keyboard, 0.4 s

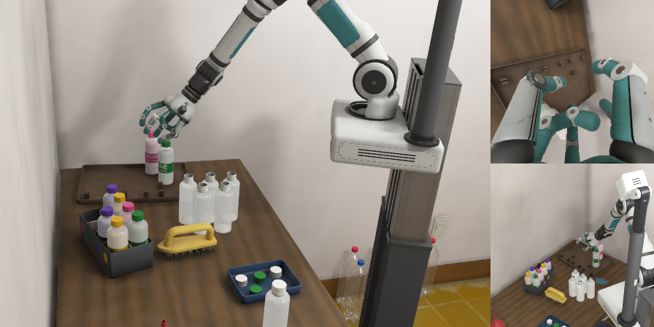R -233 646 1608, -61 76 -23, -56 -20 80, 60, tips 0 -29 147, 55 -17 147, 34 46 146, -16 23 147, 20 6 93. Base. Camera 854, 3 41 91, 100 -6 0

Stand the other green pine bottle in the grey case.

> d14 f9 w71 e6
